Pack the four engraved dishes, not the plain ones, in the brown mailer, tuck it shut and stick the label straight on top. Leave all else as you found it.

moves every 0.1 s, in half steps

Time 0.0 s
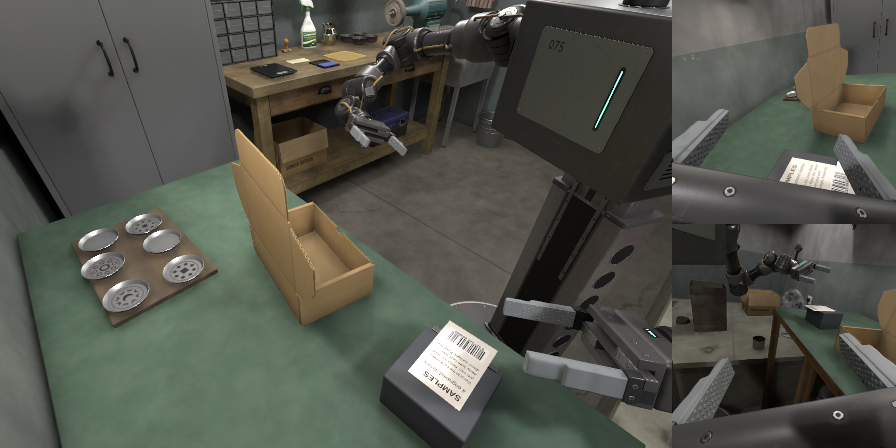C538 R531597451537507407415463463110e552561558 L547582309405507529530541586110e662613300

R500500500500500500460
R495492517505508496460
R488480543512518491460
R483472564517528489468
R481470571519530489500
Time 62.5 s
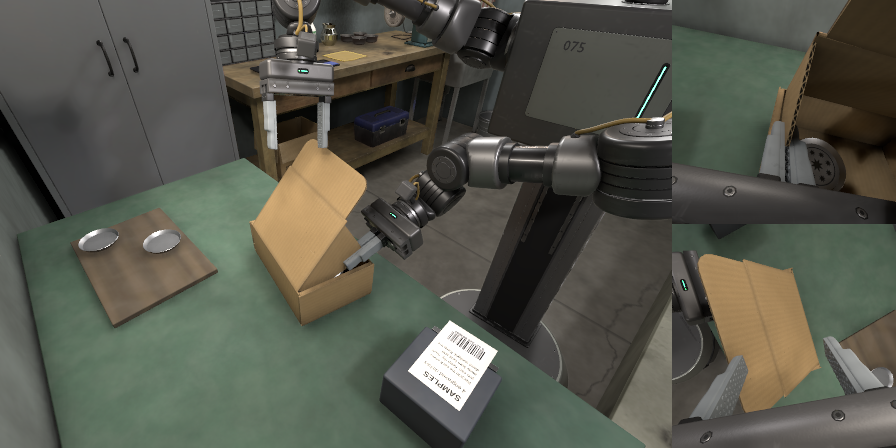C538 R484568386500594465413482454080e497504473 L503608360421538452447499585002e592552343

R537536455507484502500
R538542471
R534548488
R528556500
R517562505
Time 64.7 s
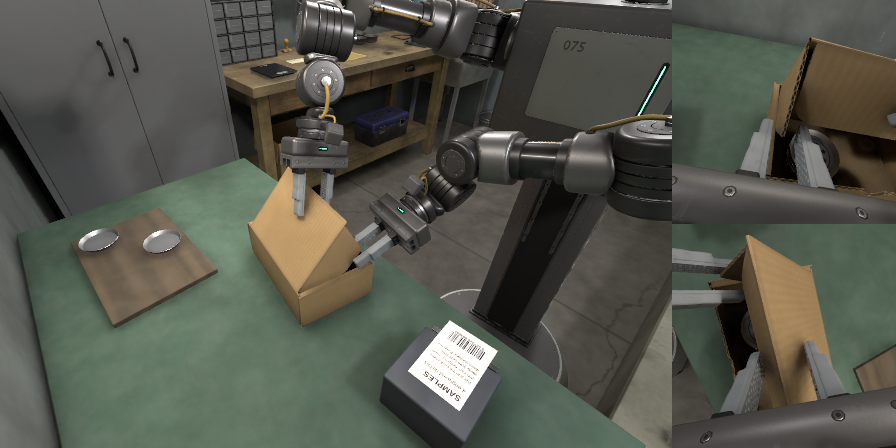C538 R489595379492592461418472451042e492518466 L507606363419542459454498589024e594549338

R514530510486500524500 L562476518510532479500
R517536513481500530500e493526528 L561482486507534478500
R515538512480500533500e494528524 L558490455508530480526
R512536509480500533500 L548496450516512490500
R511534507483500530500 L538500465526490501500
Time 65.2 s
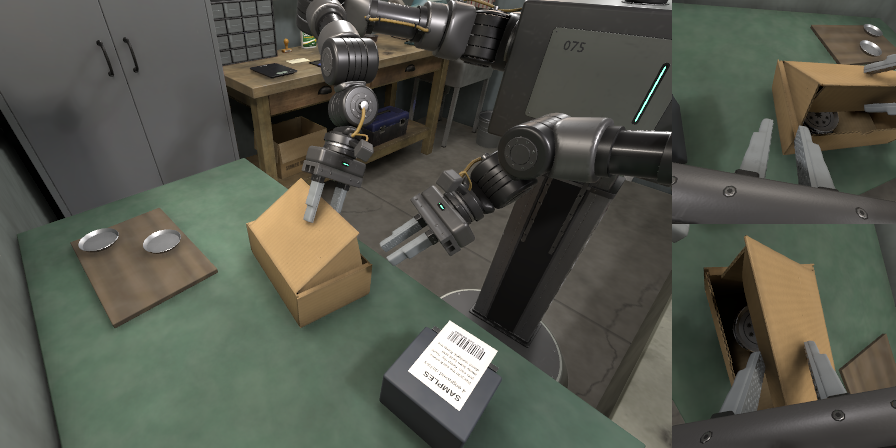C538 R492603381470580448429445457042e491525471 L522602359420557482475495597031e607538318

R509522507495500508500 L528502479532478507500
R505512509509500484500 L527500481531476510500
R505502507518502468500 L528500479531476510500
R508500504521502465525 L530500476531476510500
R513502506523500464500 L530502476532474512500e529524474
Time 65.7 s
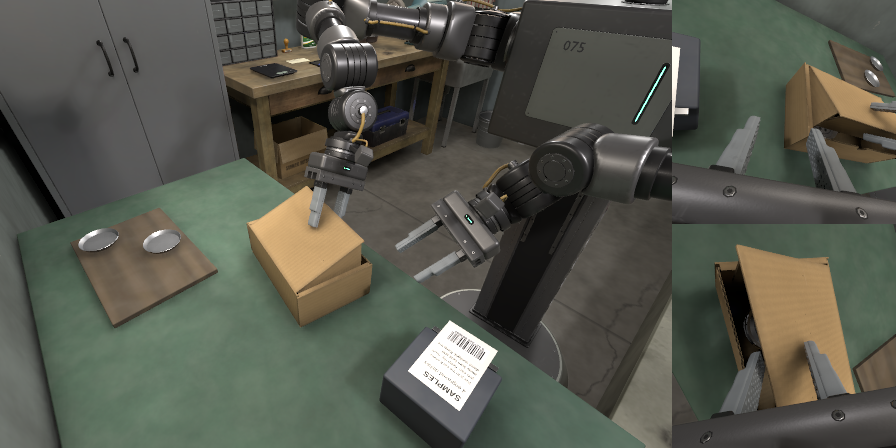C538 R494605382478586453423455454042e491525470 L529602353419556482458467585050e615545310

R516508509523500464500 L528500479532474512500e528520479
R517512511519500465500 L529500481531476510500
R517518511517500470500 L528500479531476510500
R514528510512500481500 L528500479531476510500
R510534505507500491500 L528502479531476510500
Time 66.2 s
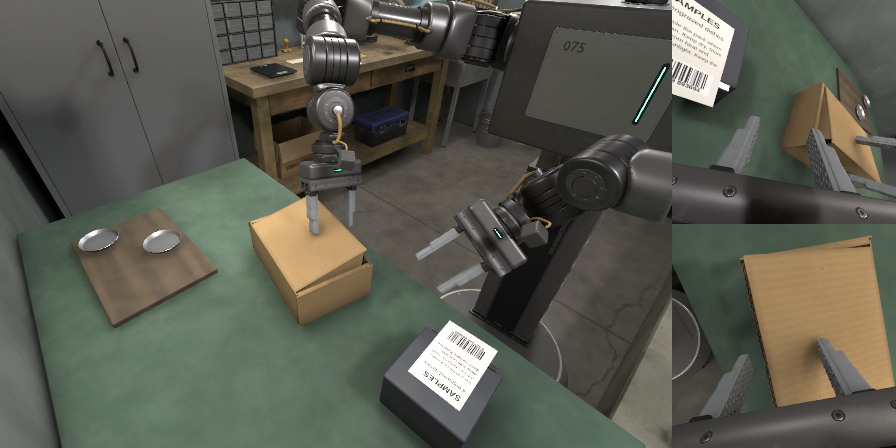C538 R498609385502594467415484449067e491525466 L537602348418554479446442561050e623551305

R505532502 L528500479531476510500
R501522502 L528502479531476510500
R500516500 L528500479531476510500
R500514500 L530502476531476510500
R500512500 L528502477531476510500
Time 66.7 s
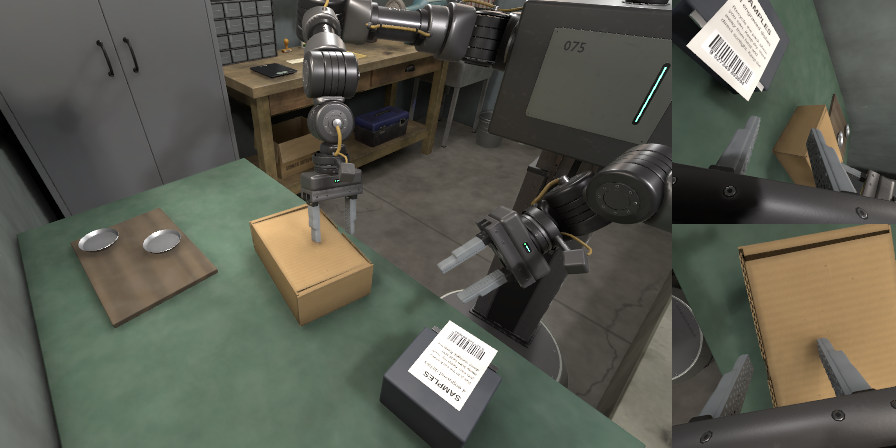C538 R498613385503595468415485449068e491528465 L544602342418553477442424530050e632557300

R500512500501500497500 L526504478529476509500
L516502486519484506500
hold
hold
hold
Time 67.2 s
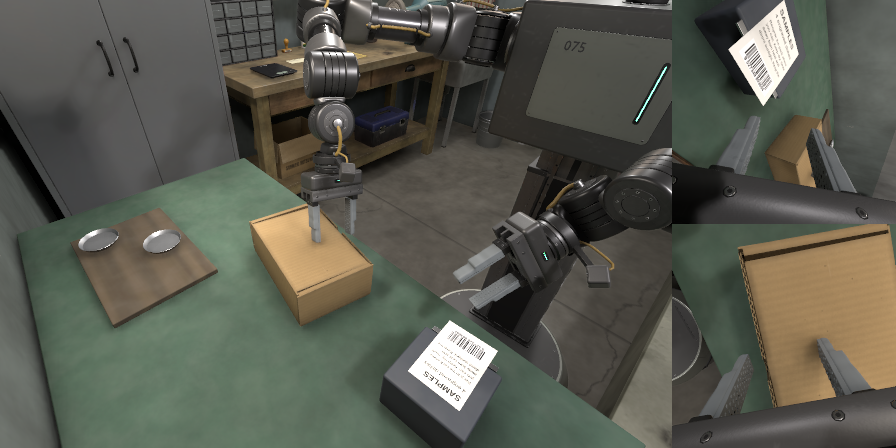C538 R498614385502594467415485450067e491528465 L548602340419553475443419512050e636559299

hold
hold
L496500500
hold
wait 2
R489474504497500491460 L509502490512490504500
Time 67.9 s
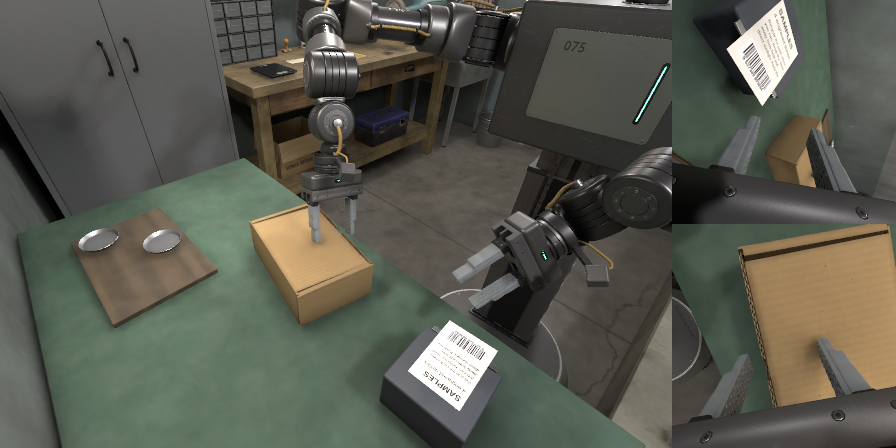C538 R498614385502594467415485450067e491528465 L548602340419553475443419513050e635559299

R474440510489502483460e502478551 L519502482524482508500e526504488
R448422515481504477460 L528502479531476510500
R431434526476504475460 L531500480532476512500
R416450533475504473463 L531500480532476512500
R407462536475504473500 L528502477531474510500
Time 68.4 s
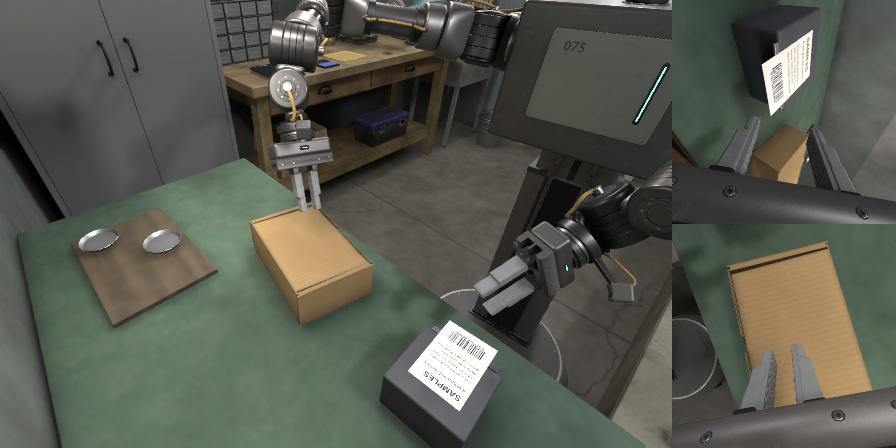C538 R485599390518586453412493454010e491526481 L554603335419552473451415482050e643562296

R404470535476504475500 L528502477531474510500
R411474535477504477500 L526502478531476508500
R444482523484502487500 L518502485519486506500
R480492509
hold
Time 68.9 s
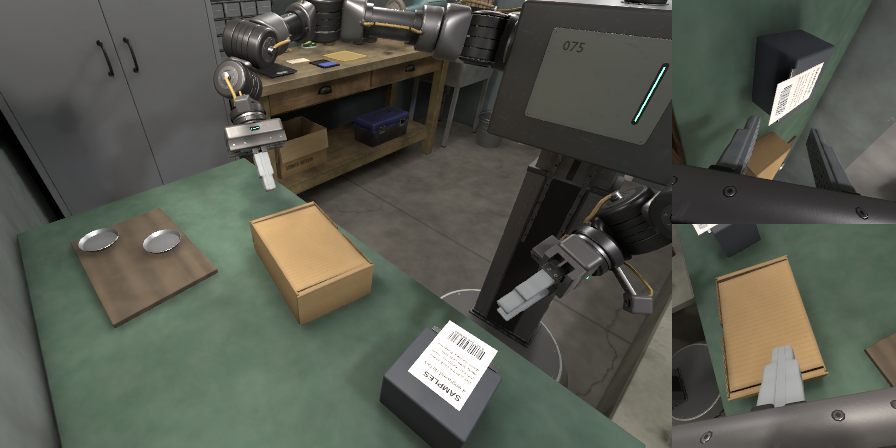C538 R468594397529574440410500456000e491530486 L559603331420553471461418458050e648562294

L500500500500500500500
hold
R500500500
hold
L502500499
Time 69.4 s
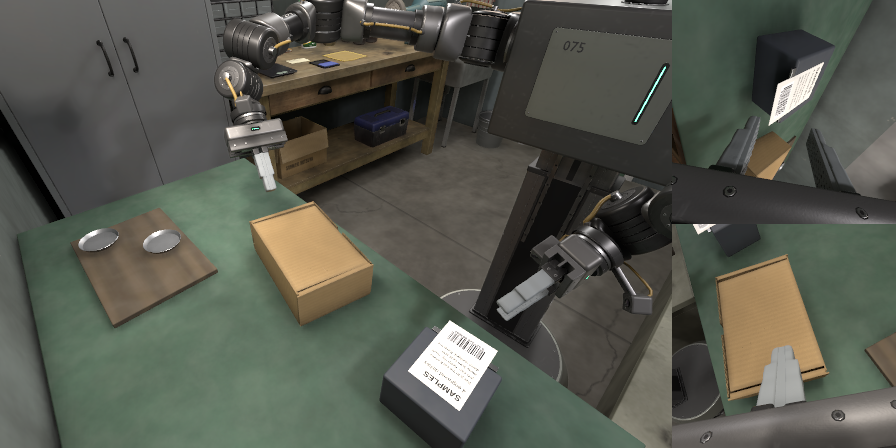C538 R468594397529574440410500456000e491530486 L559603331420553471461418458050e648562294

hold
R502498499 L504500500
R503498501
hold
hold
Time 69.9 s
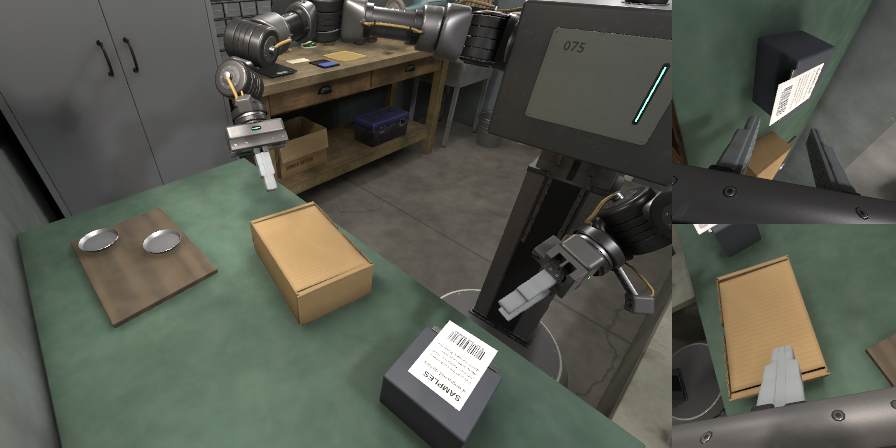C538 R468593397529574440410500456000e491530486 L560603331420553471461418458050e648562294

hold
L474522488e522528501
L451540476499502498500
L446538469
L456518478
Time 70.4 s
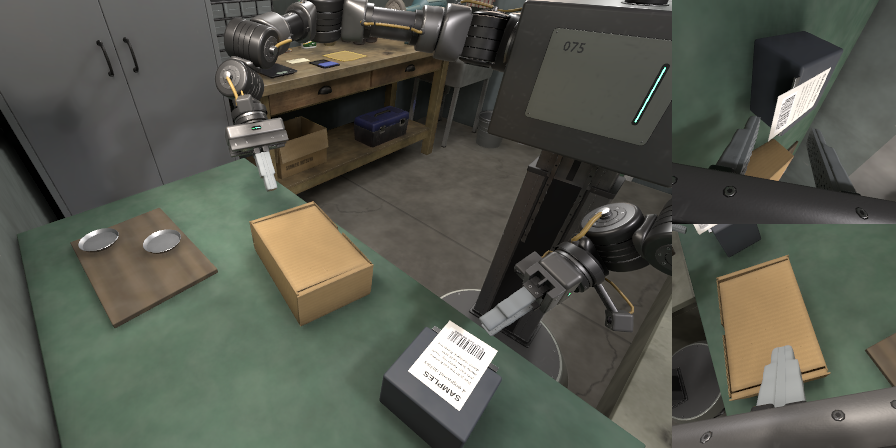C538 R468593396529574440410500456000e491530486 L552609327421554471459419458050e651569295

L470506488
L482500496
hold
hold
hold
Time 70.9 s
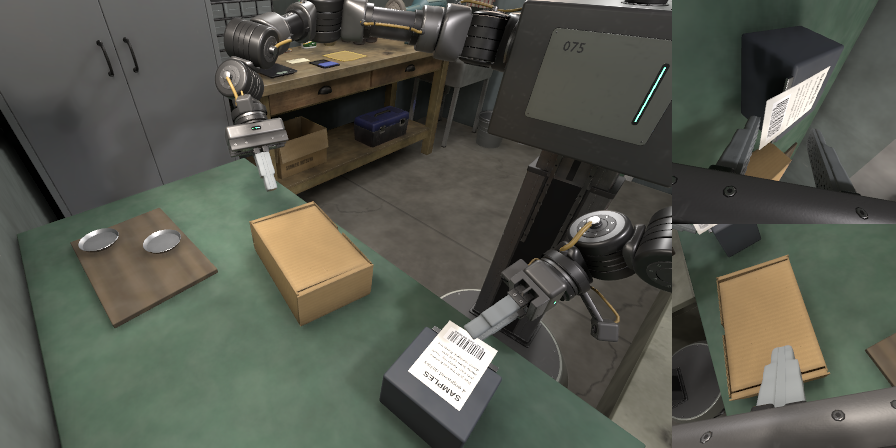C538 R468593397529574440410500456000e491530486 L548610325421554472460418459050e650570296

L499500498501500502460
L500500500500500500460
L500500500500500500460
R500500500 L500498500500500500462
hold
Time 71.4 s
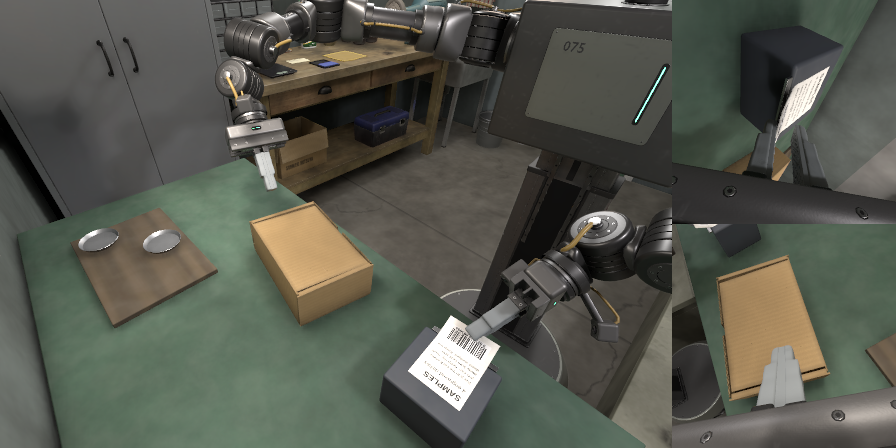C538 R468593397529574440410500456000e491530486 L548610325420554472460418458010e651570296

L500500500
hold
hold
hold
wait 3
L499500503
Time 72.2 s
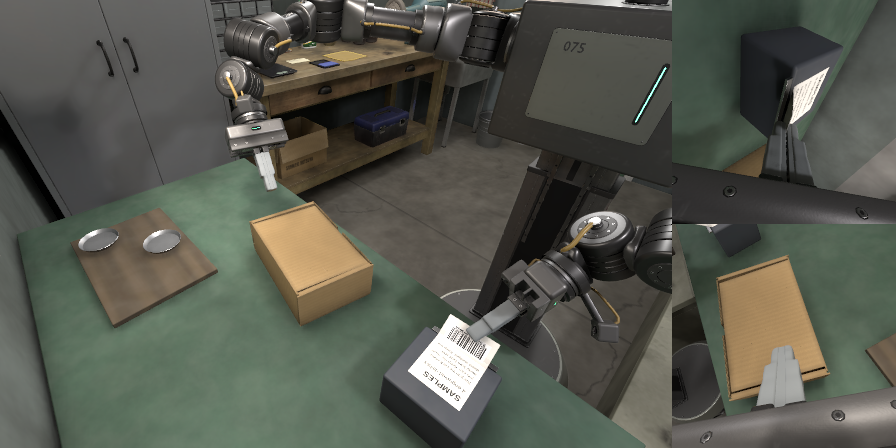C538 R468593396529574440410500456000e491530486 L548610325420553471460418458000e651570296

hold
hold
L497478499
L497454499
L497432499
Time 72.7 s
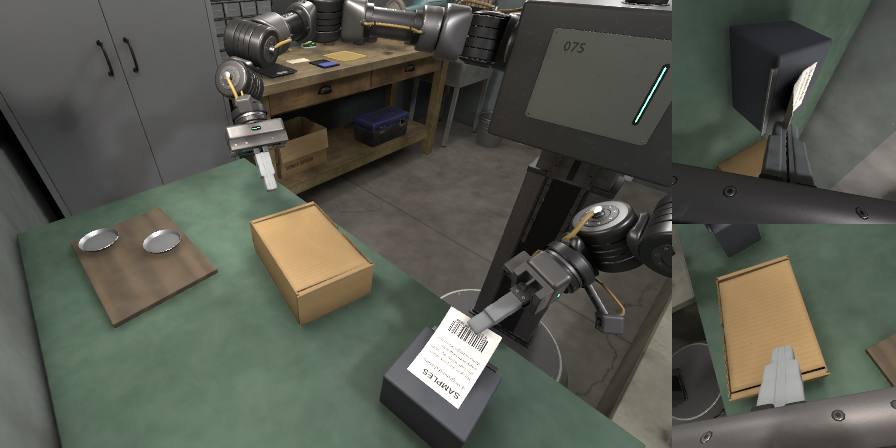C538 R468593396529574440410500456000e491530486 L547604325420553472460418458000e648567296

L498426501
L495418504
L486418514500500500500e445414507
L461442538500504500500e431436521
L435474562499508498500
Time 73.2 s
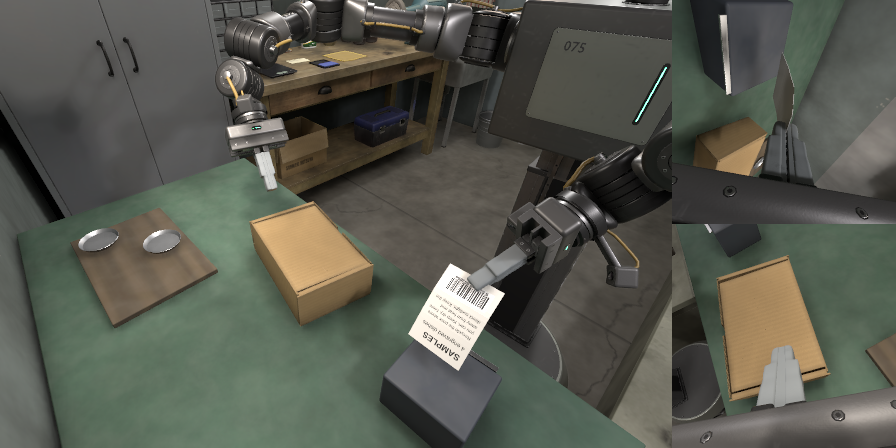C538 R469593397529574440410500456000e491530486 L542587330420553473459418459000e637550297

L421498576499512498500
L418504577500512500500
L418506577500512500500
L419504576501512502500e435506554
L420504578501512502500e438502552
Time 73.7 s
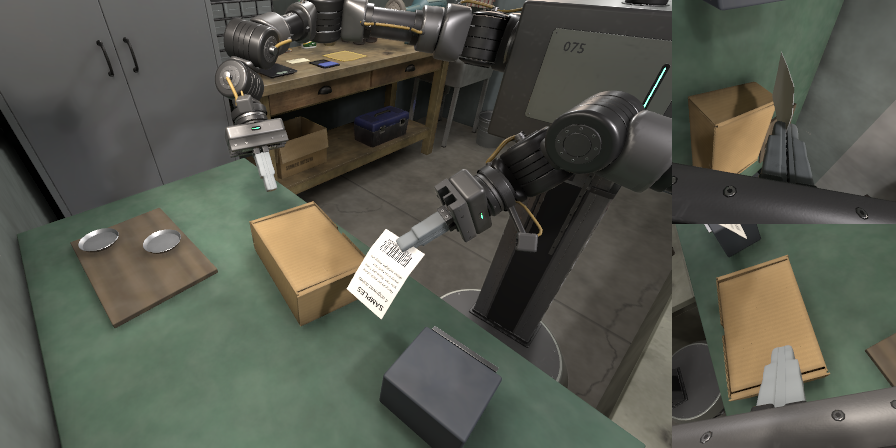C538 R468594396529574440410500456000e491530486 L521588350418554482455418464000e617552309

L420504578501512502500
L418504579498512501500
L418506577500512500500
L419504576500512500500e445496569
L419504576501512502500e448492572
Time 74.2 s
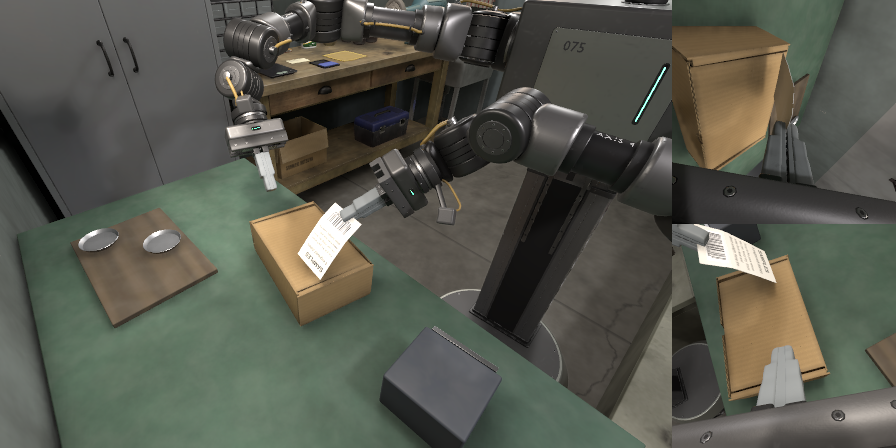C538 R468593397529574440410500456000e491530486 L501589370417554490451419469000e602552325

L419504576499510503500e447488577
L426504570501510502500
L451502546
L481500518
hold
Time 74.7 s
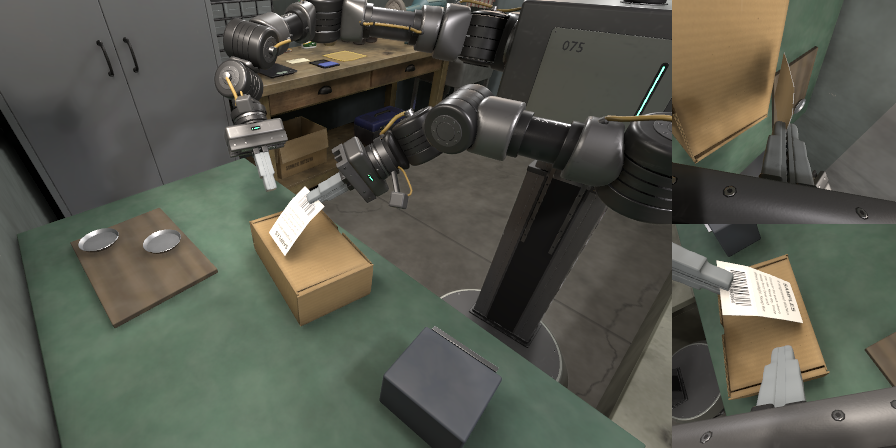C538 R468594397529574440410500456000e491530486 L488590382416554494450418471000e593550340

hold
hold
hold
R510512479 L501524497498502501500
R520522456499502498500 L505546496
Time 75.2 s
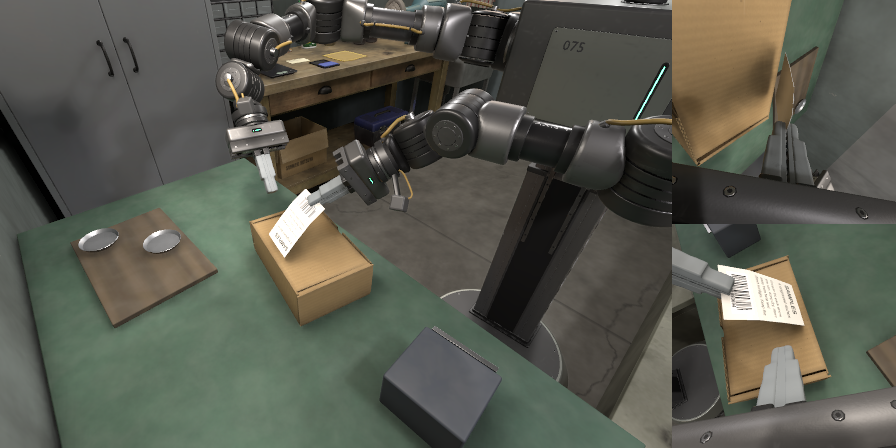C538 R469595394529574440410500456000e491530486 L488593382416553495450418472000e593551339

R527528441 L515558501
R525526442500502500500 L524552508
R526526444 L526552514
R525528446500502500500 L519550512
R524526444 L514546508
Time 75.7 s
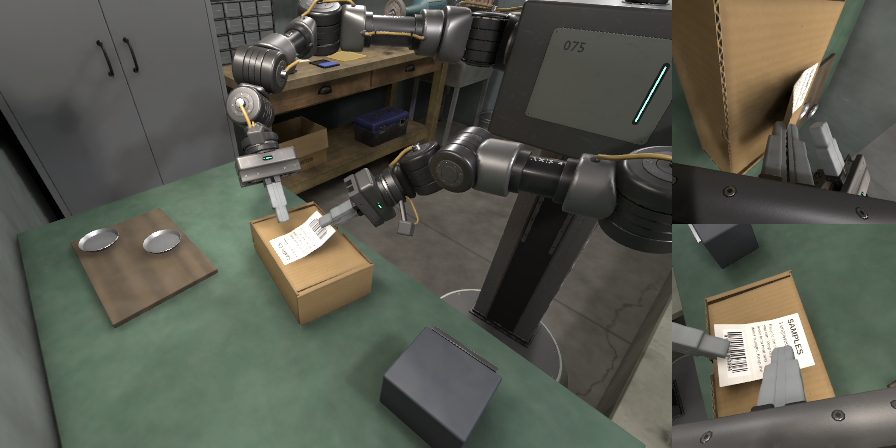C538 R476602380529574440409501458000e490535476 L493606383415553495450418472000e596559338

R523530447500502500500 L510538503
R517538464 L504522500
R509546488
R500536500
R497522503
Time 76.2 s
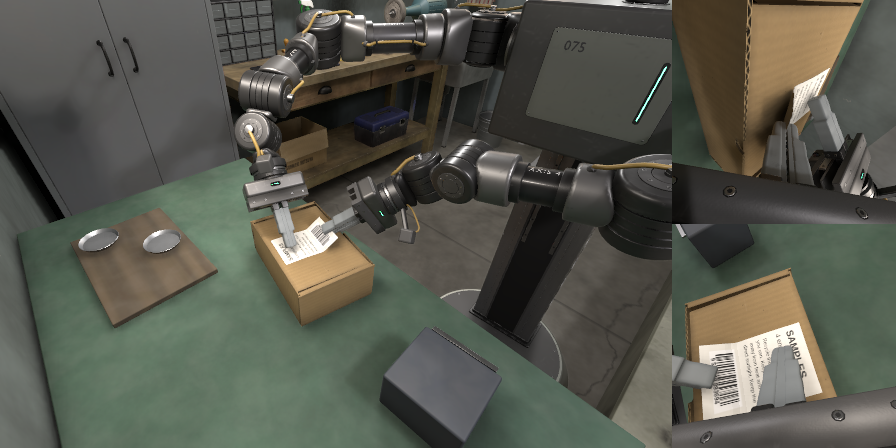C538 R479610374529574439409501458000e490540470 L494609384415552495451417472000e596562338

R497508499
hold
hold
R500510500 L503502501500502496514
L503500501
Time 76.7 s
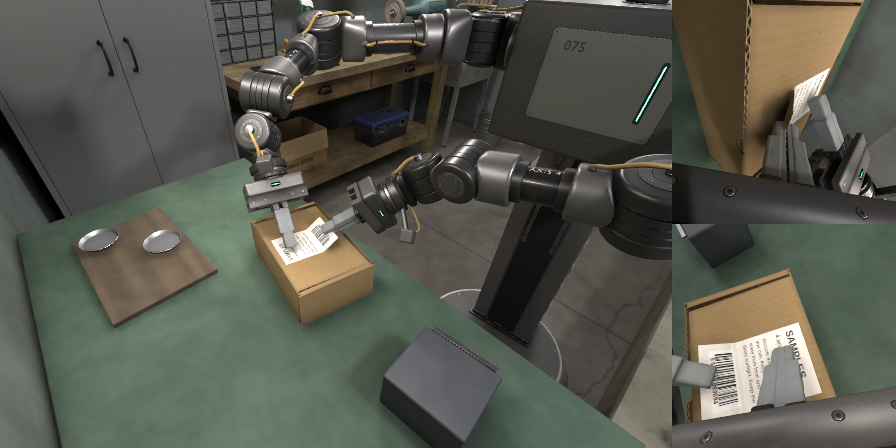C538 R479611374529574439409500458000e490541470 L494609384415552495451417472000e596562338

L503498503
R498508501 L508494505
R501498502 L527486509499506498500e506486483
R507486506 L545478511500512500500
R530478519 L559470498500514500500
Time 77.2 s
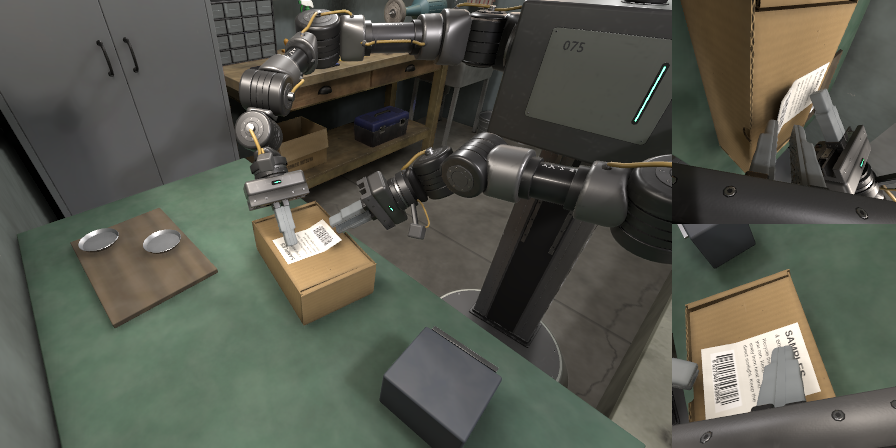C538 R480609375529574439409501458000e490540471 L500606385415553499449418475014e598560334

R550478526e500482547 L567464484500516500500
R543502525e500494536 L570454464500516500500
R524522513e499510515 L565446446500514500540
R506530504 L556446433502514499540
R499518498 L547446425500516500540
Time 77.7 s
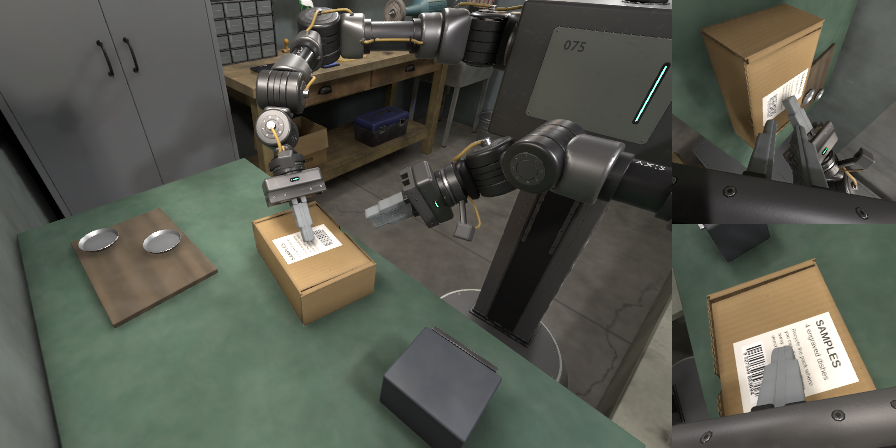C538 R487611378528574439409500458000e490540478 L516594374416553510446418481024e611553316

L544446422499516498540
L541448425500514500529
R504498505 L524468451500510500500
R511486507
R530478519
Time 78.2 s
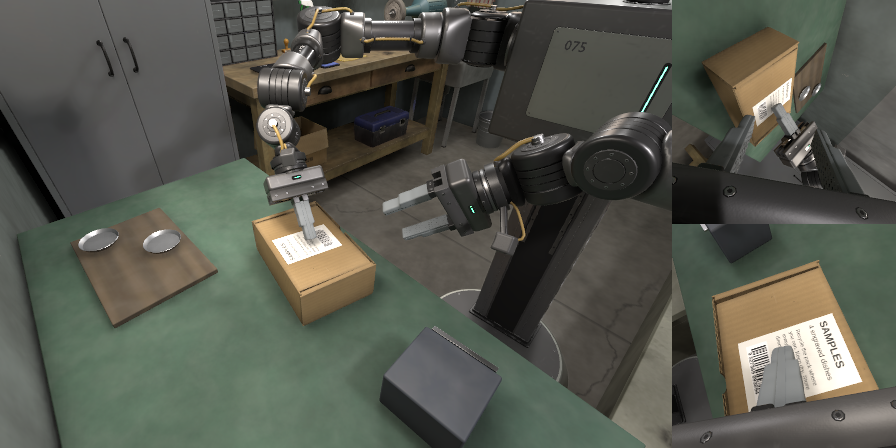C538 R488609379528574439409501458000e490539479 L522586361417553517445418486060e624547304

R547482530 L499500503
R541502525
R523520511
R507526502
R500520500
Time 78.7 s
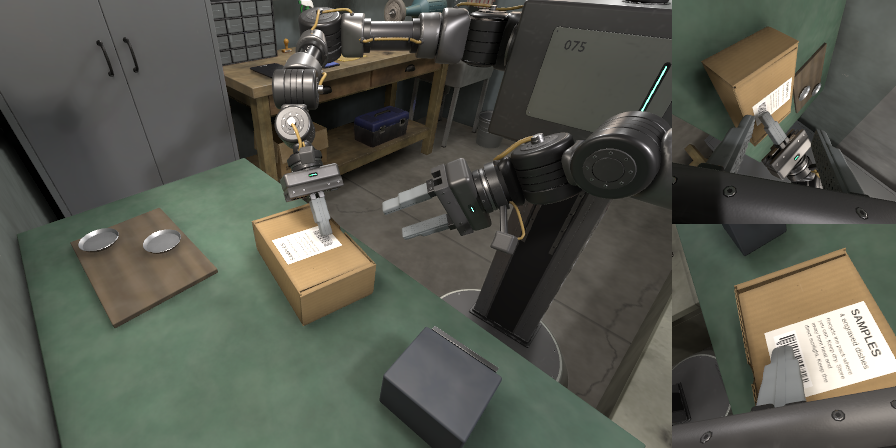C538 R495611383528574439409500458000e490540484 L523586361417553517445418486060e624547304

R498510501
hold
hold
hold
hold
hold
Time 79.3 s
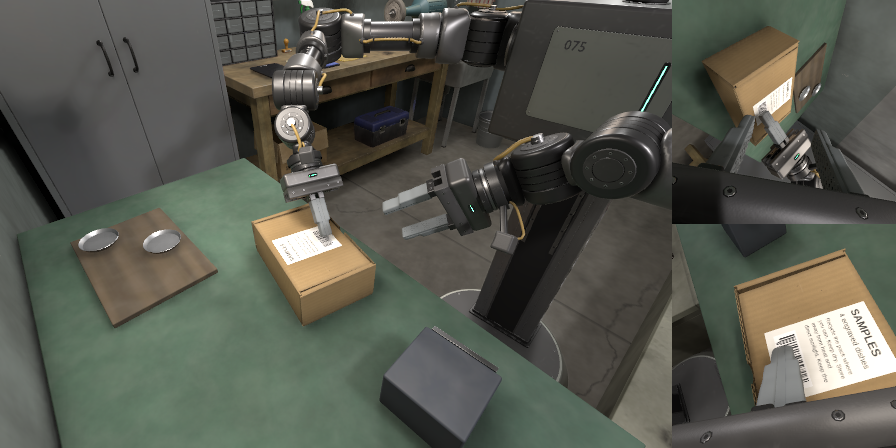C538 R495611383528574439409500458000e490541484 L523586362417553517445418486060e624547304

L497500499
hold
hold
L497500499
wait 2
R488476509502500499540
R474442516502500499540
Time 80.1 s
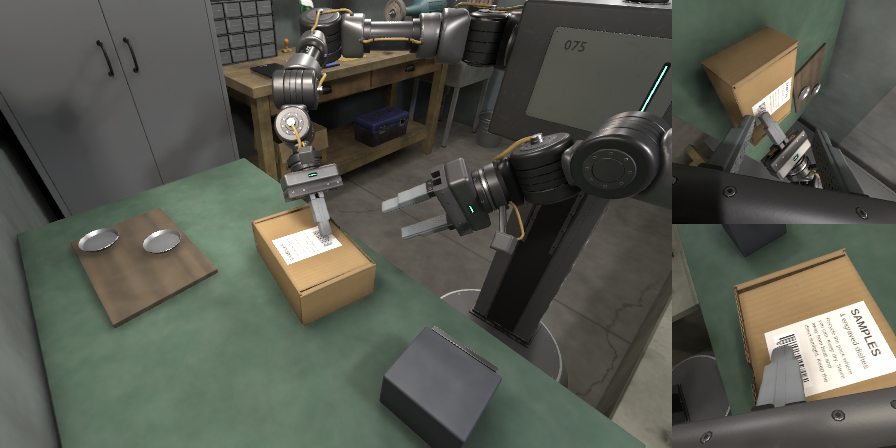C538 R495610384529574439409501458003e491540485 L522586361417553517445418486060e624547304

R451426524500500500540
R437440536501500502540
R425450540501500502528
R422452542
R422454542
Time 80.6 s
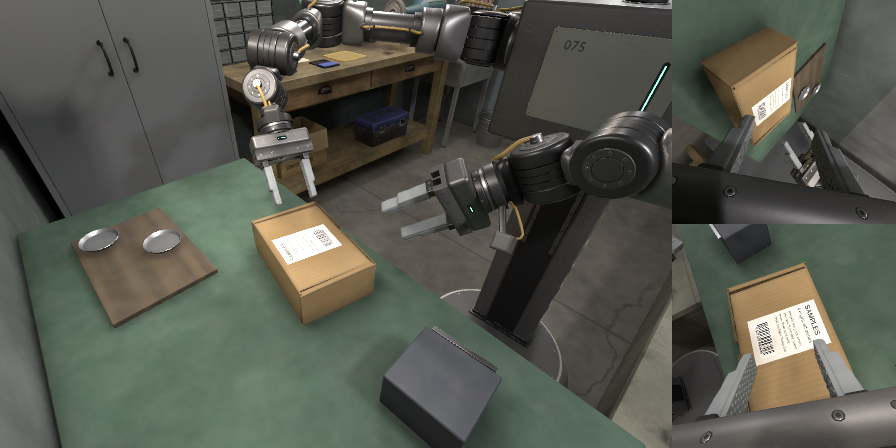C538 R478595392528574439409500458060e491533489 L522586361417553517445418486060e624547304

R429456539e503464497
R454470525
R482486509500500500500 L502500499
hold
hold
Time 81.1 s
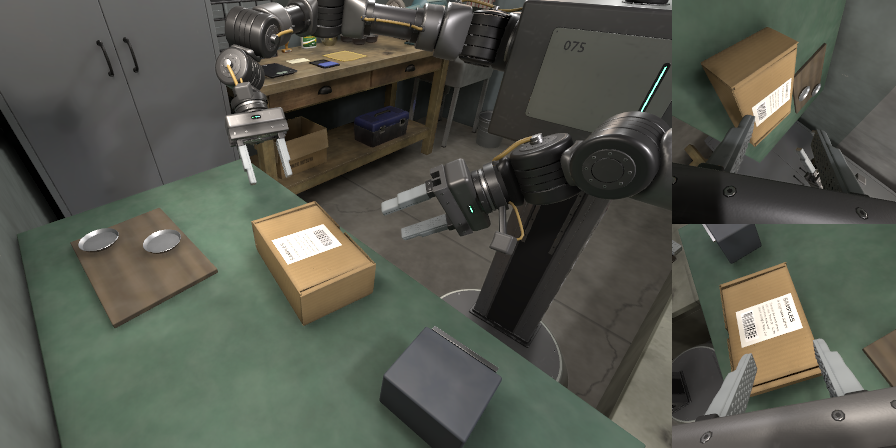C538 R469589398528574439409500458060e492528489 L522586361417553517445418486060e624547304

hold
hold
hold
R501502502
hold
hold
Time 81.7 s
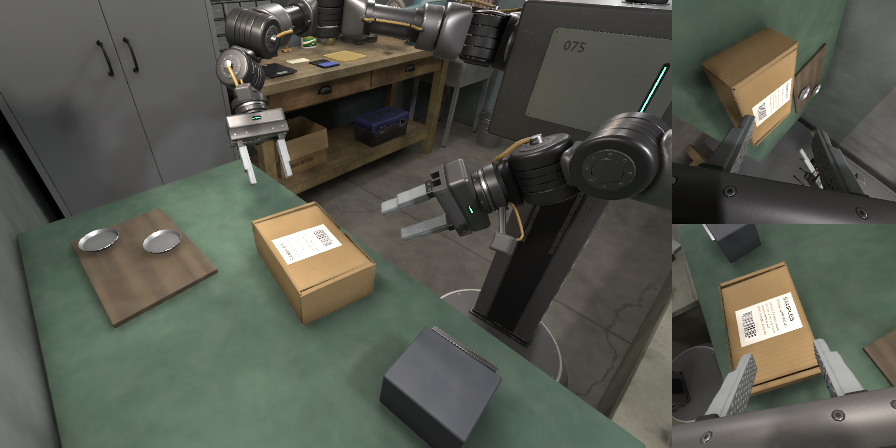C538 R469589398528574439409500458060e492528489 L522586361417553517445418486060e624547304

hold
hold
hold
hold
hold
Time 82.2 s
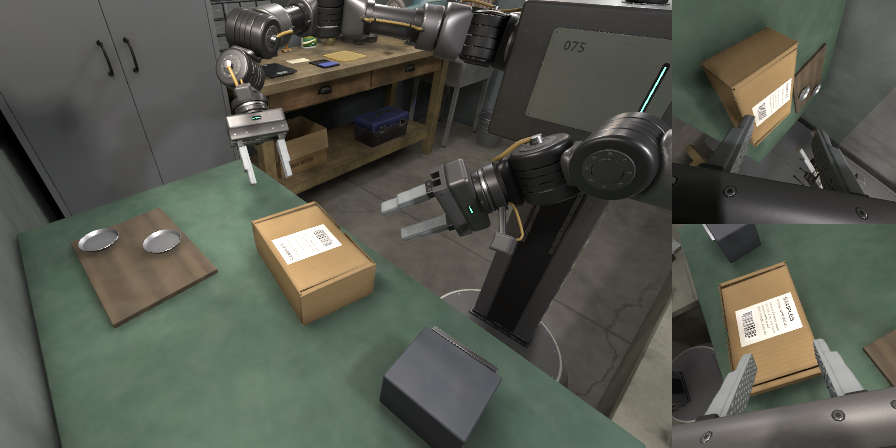C538 R469589398528574439409500458060e492528489 L522586361417553517445418486060e624547304

hold
hold
hold
hold
hold
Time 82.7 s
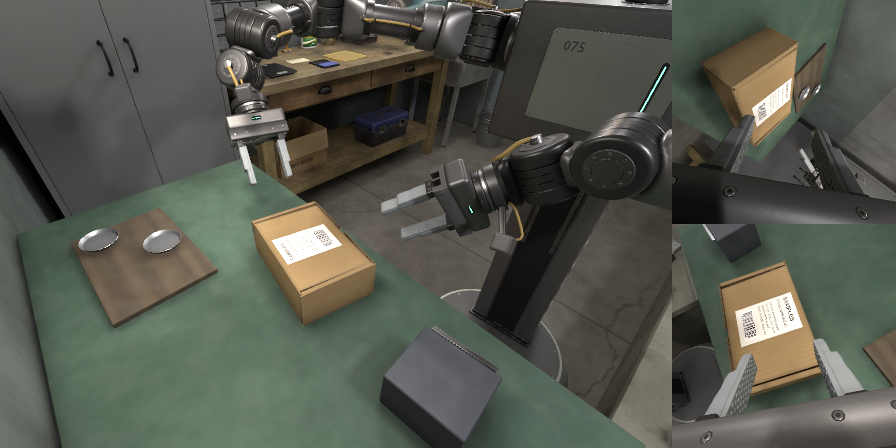C538 R469589398528574439409500458060e492528489 L522586361417553517445418486060e624547304

done
